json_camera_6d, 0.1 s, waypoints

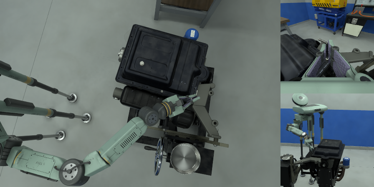R 251 21 878, 88 -30 37, 38 91 -15, 4. Camera 1885, 0 -17 -99
{"arm": {"position": [0.251, 0.021, 0.878], "rotation": [0.295, -0.275, -0.915, 0.377, 0.913, -0.154], "gripper": 0.004}}

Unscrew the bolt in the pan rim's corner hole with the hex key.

{"arm": {"position": [0.251, 0.020, 0.880], "rotation": [0.276, -0.315, -0.908, 0.502, 0.853, -0.143], "gripper": 0.000}}
